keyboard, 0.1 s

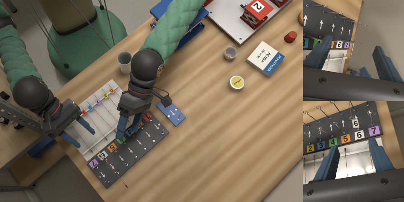R -216 830 140, 54 70 -46, -74 14 -66, 50. L -79 801 154, -29 58 -76, -47 -78 -42, 70. Camera 1734, -1 96 30, 100 1 0

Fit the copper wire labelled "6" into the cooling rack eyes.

R> a4 r7 w4
